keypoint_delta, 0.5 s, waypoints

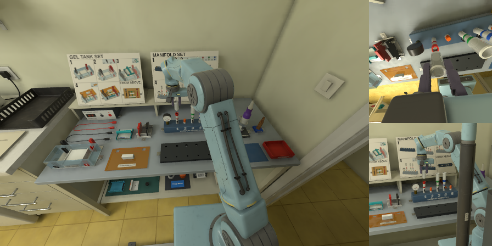R -58 432 600, 0 100 0, 100 0 8, 26. Base. Head -4 44. Camera 636, 0 70 72, 100 0 0

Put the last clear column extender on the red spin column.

R500527499525501502475501498 B500501500
